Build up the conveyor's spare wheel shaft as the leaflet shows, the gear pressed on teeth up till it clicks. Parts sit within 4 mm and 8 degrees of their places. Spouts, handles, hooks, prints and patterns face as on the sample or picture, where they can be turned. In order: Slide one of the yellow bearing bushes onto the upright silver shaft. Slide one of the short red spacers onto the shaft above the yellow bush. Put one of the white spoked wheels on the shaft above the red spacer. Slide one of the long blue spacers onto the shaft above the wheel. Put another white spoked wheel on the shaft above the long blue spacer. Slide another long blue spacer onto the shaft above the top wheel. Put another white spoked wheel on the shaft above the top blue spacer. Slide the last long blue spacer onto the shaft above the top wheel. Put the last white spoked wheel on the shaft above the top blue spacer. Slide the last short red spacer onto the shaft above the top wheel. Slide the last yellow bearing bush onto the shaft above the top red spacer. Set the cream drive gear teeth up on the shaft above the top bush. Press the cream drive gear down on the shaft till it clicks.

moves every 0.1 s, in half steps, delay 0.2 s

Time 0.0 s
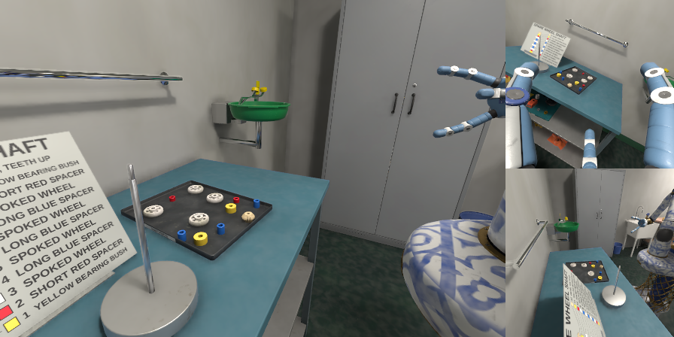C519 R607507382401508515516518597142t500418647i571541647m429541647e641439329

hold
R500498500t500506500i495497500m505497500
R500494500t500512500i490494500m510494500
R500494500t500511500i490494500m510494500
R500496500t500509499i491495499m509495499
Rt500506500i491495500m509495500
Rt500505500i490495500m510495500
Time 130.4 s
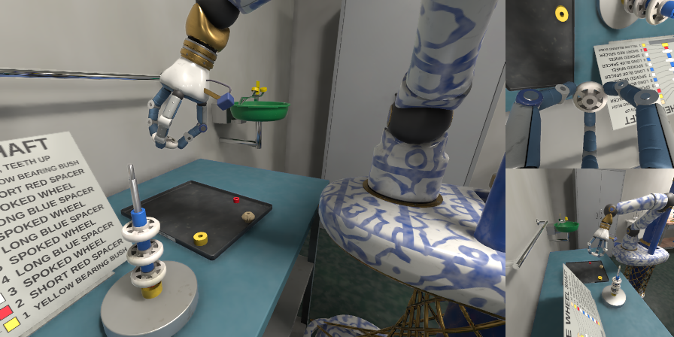C519 R457523359458591495425463446044t500471646i525515646m473516646e553457323

R500454424506486466500e460518508
R500456418506488466500e455520511
R500458412506490469500e449524514
R503468412506492475500e453526513
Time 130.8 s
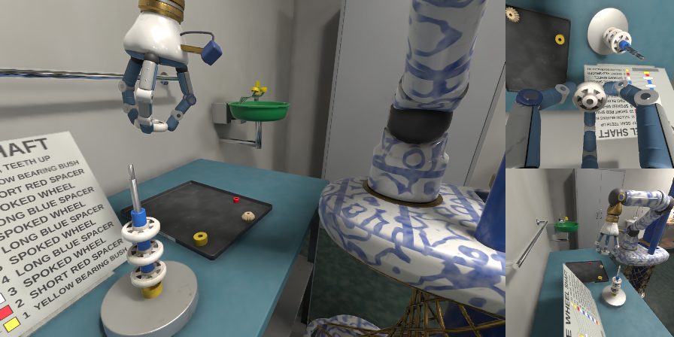C519 R458513342482598496425484435044t500471646i525515646m473516646e548460323

R503478418504494482500e462524510
R503492441500498489500e475518506
R502500465
R500504483499500499500
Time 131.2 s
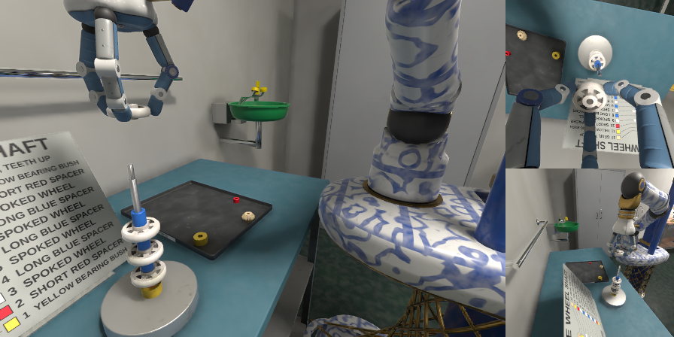C519 R460507323498600501428499431044t500471646i525515646m473516646e539465325

R500502492
hold
hold
hold
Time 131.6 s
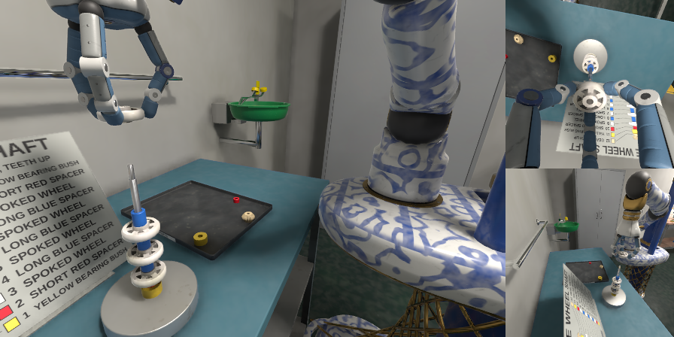C519 R460508320500600500428500431044t500471646i525515646m473516646e538467325

R499516501
R499532501
R500540500
R501542501
R500542500
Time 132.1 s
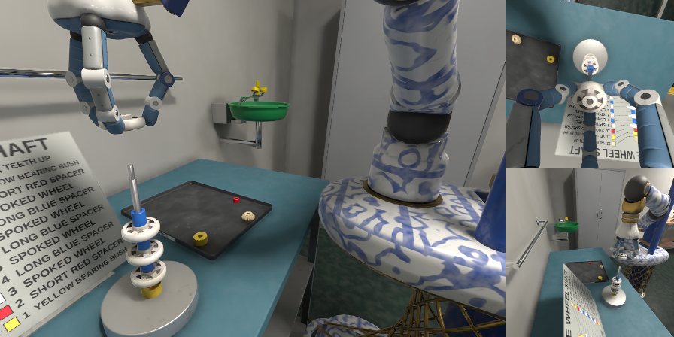C519 R460511320500600500428500431044t500471646i525515646m473516646e538468324

R500540500e503516483
R500536500
R500528500
R501522501
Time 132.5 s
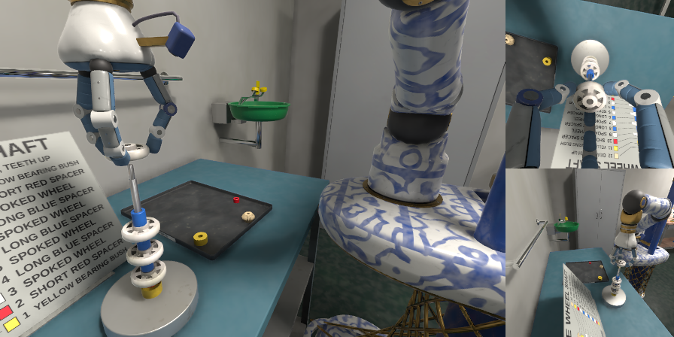C519 R460520320500600500428500431044t500471646i525515646m473516646e540470320

R500516500
R500508500
hold
hold
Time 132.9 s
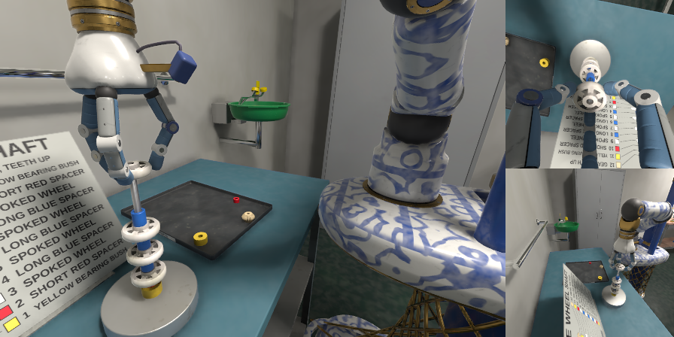C519 R460526320500600500428500431044t500471646i525515646m473516646e540472319

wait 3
R500500500
R500504500
R500506500
R501504501
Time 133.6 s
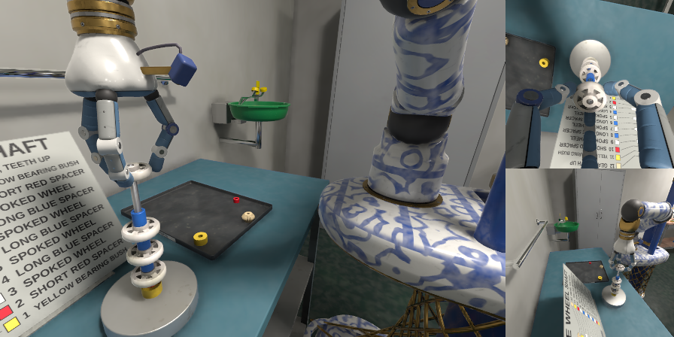C519 R460526320500600500428500431044t500471646i525515646m473516646e540472319

hold
hold
hold
R500514500i482488492m520489491
R500530500
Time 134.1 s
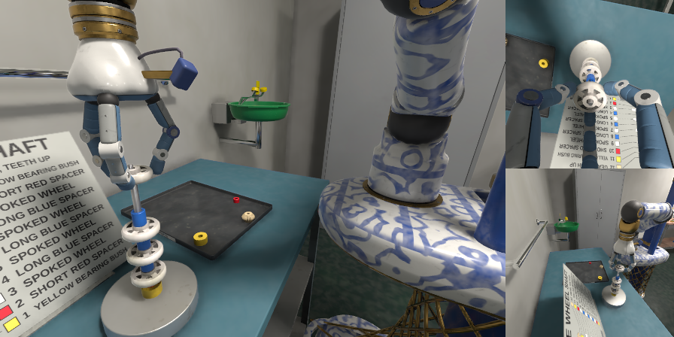C519 R460527320500600500428500431044t500471646i525515646m473516646e541472318

R500540500
R500540500e499518487
R501532499e499516487
R500520500t500511496i486491494m515492494
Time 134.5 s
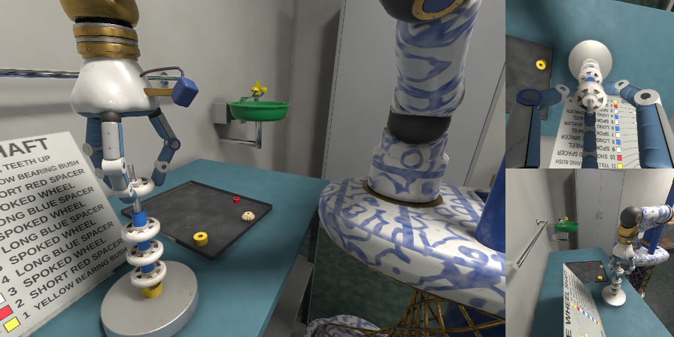C519 R460532320500600500427500431043t500471646i525515646m474516646e541473317

R500508500500498500500t500504499i495497499m505497499
Rt500499500i501500500m499500500
Rt500499500i501501500m499501500
Rt500499500i501501500m499501500
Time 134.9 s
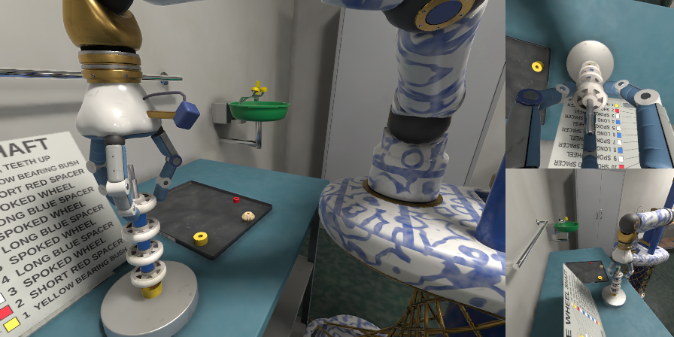C519 R460537320500600500428500431044t500470646i526515646m473516646e541475315

Rt500498500i502501500m499501500
Rt500497500i502501500m498501500
hold
Rt500498500i502501500
Rt500498500i502501500
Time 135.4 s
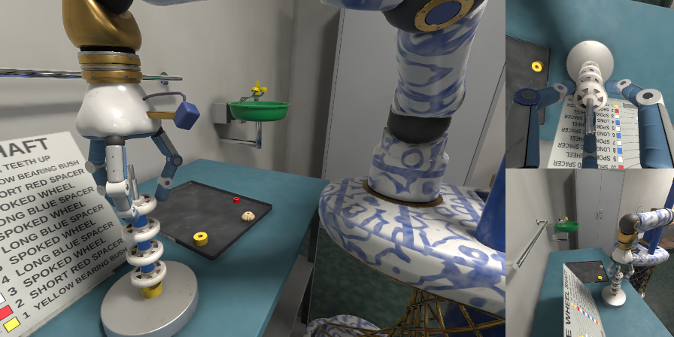C519 R460537320500600500428500431051t500467646i529517647m471517646e541476315

Rm499500500
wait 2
R501478501
R501454501
R500428500
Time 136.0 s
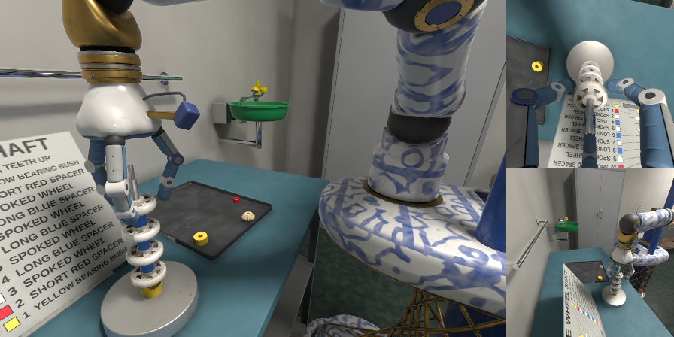C519 R460537320500600500428500431055t500464646i531518647m469518646e541475315

R501416507500502500500e500474523
R518438535497504506500e525466509
R538474567494506511500t500502500i498499500m502499500e555458496
R548504579493508518500t500508500i493496500m507496500e572456490
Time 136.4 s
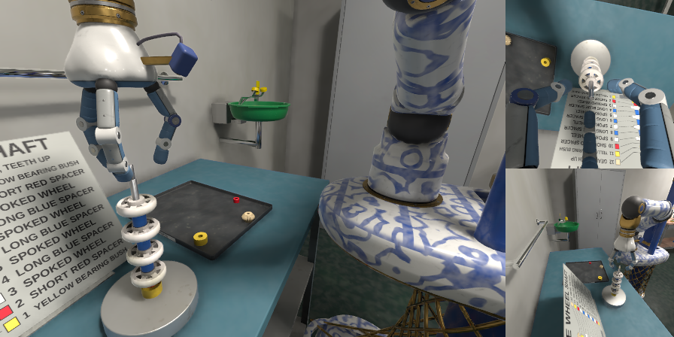C519 R460523320499600500428500431055t500464646i531518647m469518646e541470319

R545526582491512525500t500511500i490494500m510494500e578460490
R541534578491516528500t500505500i496498500m504498500e572466493
R538536572491518528500t500504499i493496498m506497499e564472499
R532536569493520527500t500501500i498499500m501499500e554478500
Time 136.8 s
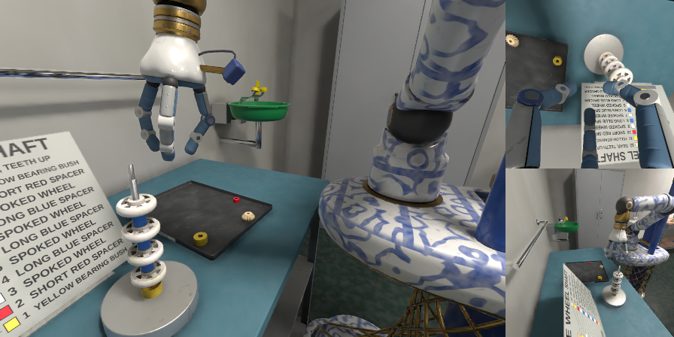C519 R468522336485599494424485436043t500471646i526515647m474515646e555461318

R531538571494522528500i497498499m502499499e544482504
R532540575494524525500t500507498i491495497m509495497e534482506
R532542578496526521500t500501501i499500501m500500501e517484511
R529546581496530513500t500502500i498499500m502499500e496490513
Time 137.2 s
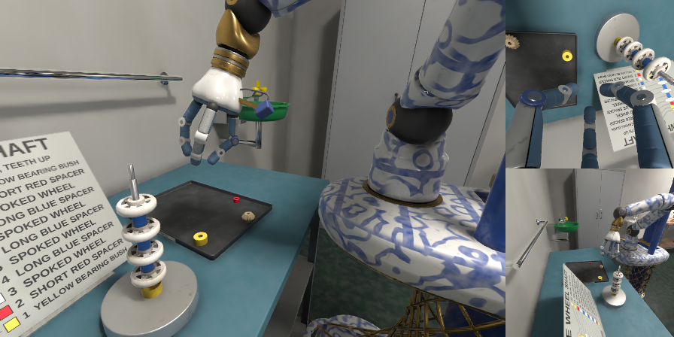C519 R475531354461592492421462451034t500474646i521512646m478512646e566455319

R528548585497530503500t500507498i492495497m508495497e472498514
R524548584499530490500t500500501i502501501m499500501e450506513
R521546581499528482500t500498501e433514512
R515542575499526476500e421522514
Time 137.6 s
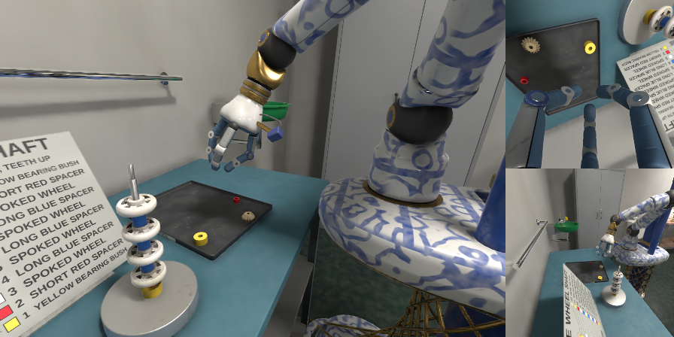C519 R482541372454589498416455471020t500481645i514508644m485509644e566453322

R514540571499524470500e415530517
R511542568497520469500e411536524
R508544568496518470500e409540534
R507550569494518469500e405546543
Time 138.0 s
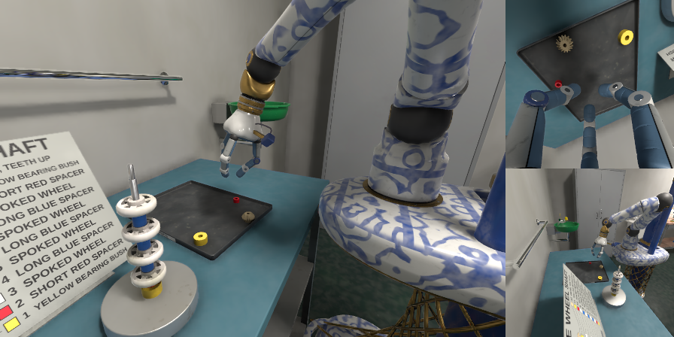C519 R485549387469595503406469487029t500477647i519511647m480511646e549457326

R507556569494516469500e405554552
R503562562496512476500e416554552
R501564550496508484500e433550546
R501550530497504492500e459536530
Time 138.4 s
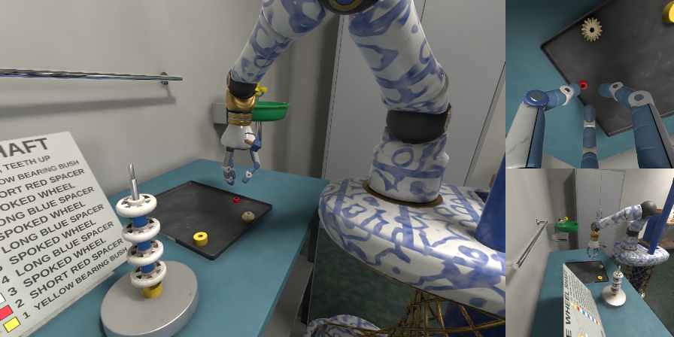C519 R487563404495600502400495501030t500477647i520511647m480511647e529467336

R501534513e480522514
R500516503
R500504500
hold
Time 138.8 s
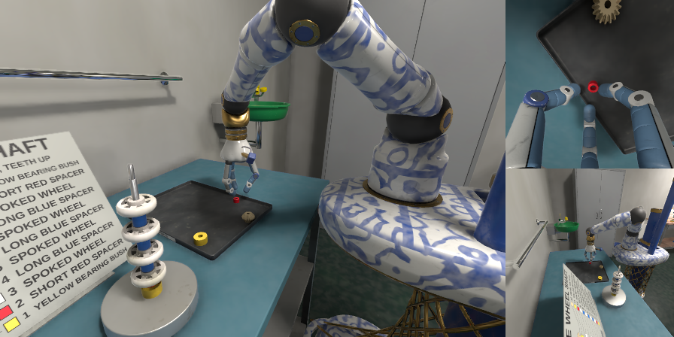C519 R488573409501600500400501504030t500477647i520511647m480511647e518475343

hold
R497500497
R496500496
R494502494
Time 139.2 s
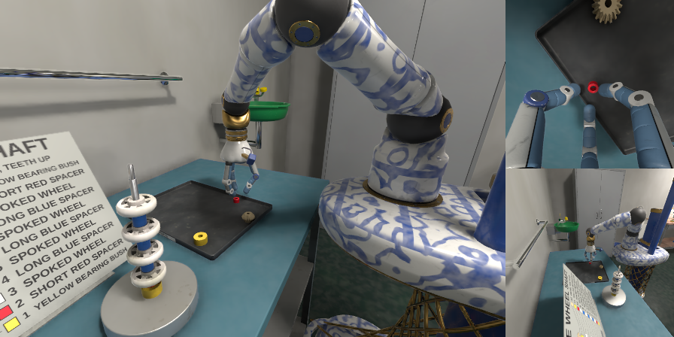C519 R488573409500600500400500504030t500477647i520511647m480511647e518475343

R493504493
R494518494
R499530499
R499530501
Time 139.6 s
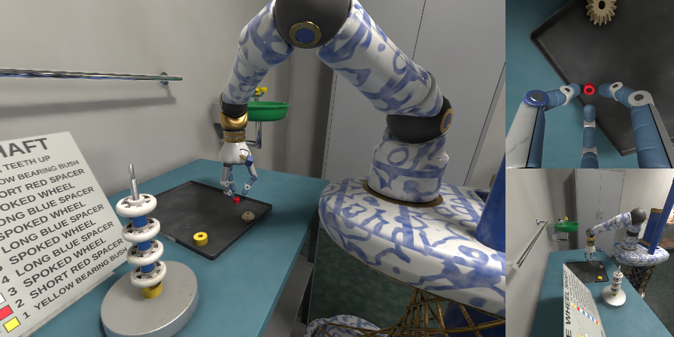C519 R486574408500600500400500504030t500477647i520511647m480511647e518476342

R499520501
R500508500
hold
hold
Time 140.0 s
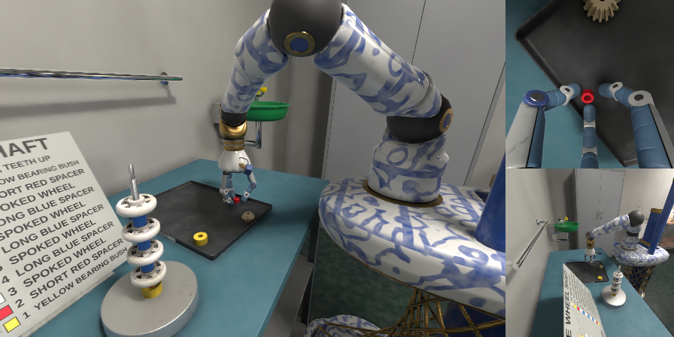C519 R486580408500600500400500504030t500477647i520511647m480511647e516478343

Rt500505500i496497500m504498500
hold
Rt500505500i495497500m504498500
Rt500505500i495497500m505498500
Rt500505500i495498500m504498500
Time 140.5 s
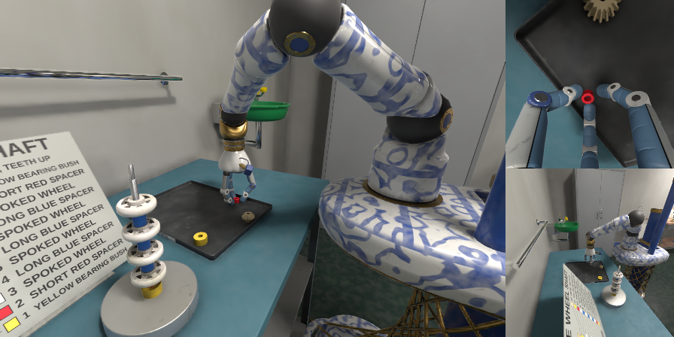C519 R486580408500600500400500504023t500481647i517509647m483510647e516479343

Rt500505500i495497500m504497500
Ri495497500m502498500
Rt500506497i492495496m508495496
Rt500511493i485492490m516491490
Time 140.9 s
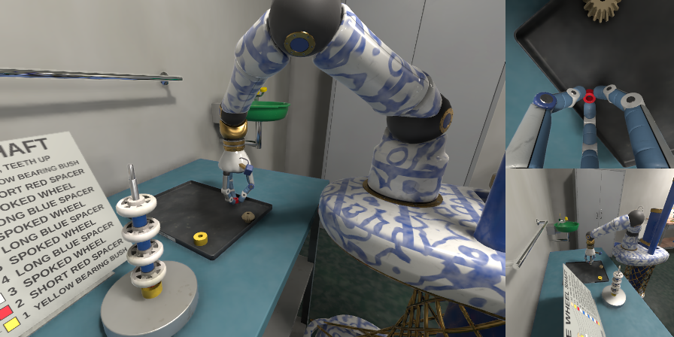C519 R486580408500600500400500504014t500485647i513507648m486508647e516478343

Rt500516490i480488485m522488485
R500496500i481489486m521489486
R500488500t500515493i482490488e503500494
R500476500t500514493i482491488m520489487e507494493
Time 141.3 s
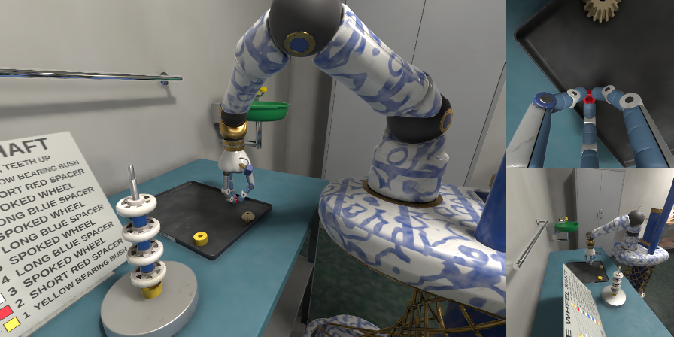C519 R486580408500600500400500504011t500487646i511505646m487507646e516478343

R503464500e511484494
R501468501
R500484500
hold
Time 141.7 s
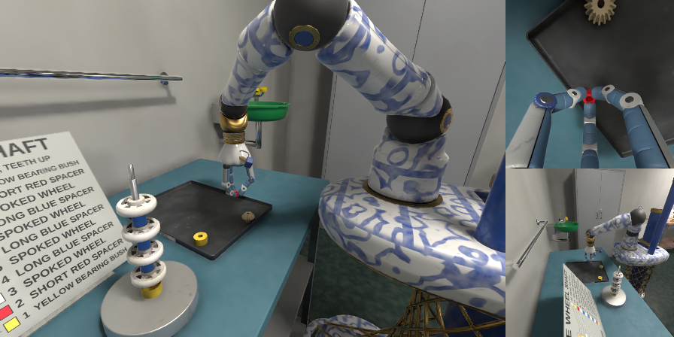C519 R486574408500600500400500504011t500487646i511505646m487508646e518477342

hold
hold
R494480489500500503500i481492488m520488487
R489460472501498504500
R482444453504494513500
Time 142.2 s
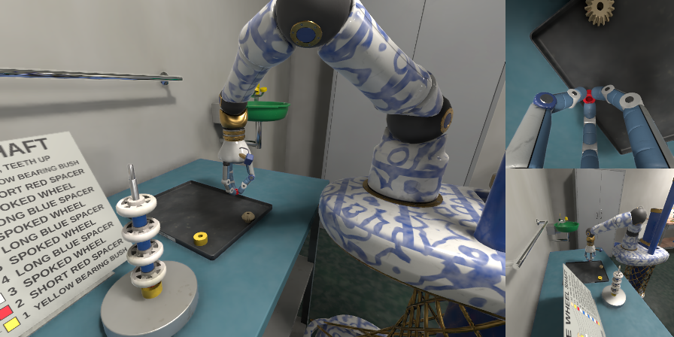C519 R486573408500600500400500504011t500487646i511505646m487508646e519476342

R475436440504490521500e567456451
R473438433504486527500e575456451
R473444433506484531500e579454458
R476448436504482533500e581456468
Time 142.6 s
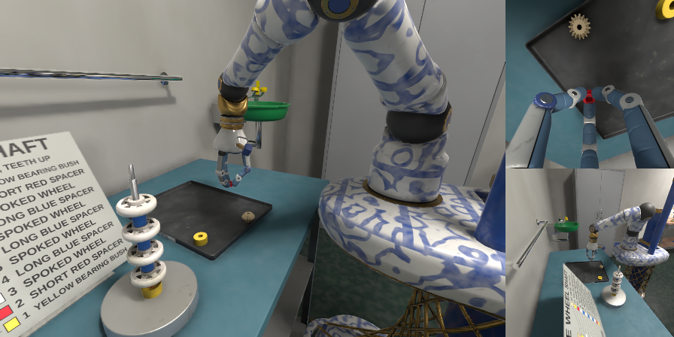C519 R483563400493600502400493501011t500487646i511506646m487507646e529468334

R478450438504480530500e578460476
R478450435504476530500e575464482
R478448432504474527500
R475444426504472521500
